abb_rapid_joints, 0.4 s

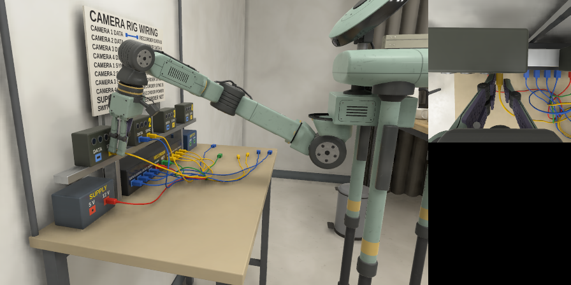R joints 6 114 -79 66 94 -102 62, 786 298 180, 26 0 -97, 0 -100 0, 16. Torso joints 580. Base. Camera 336 999 381, 25 -94 -23, -97 -26 0
MoveAbsJ [5.6,113.7,-78.7,66.3,94.1,-102.3,62.2], vmax, fine, tool0;
g_MoveTo 15.6;
Set_torso [579.6];
Set_base [0.0,0.0,0.0];

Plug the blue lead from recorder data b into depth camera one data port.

MoveAbsJ [5.6,114.6,-78.4,66.1,94.9,-102.9,62.3], vmax, fine, tool0;
g_MoveTo 28.0;
Set_torso [580.8];
Set_base [-0.1,0.0,0.0];
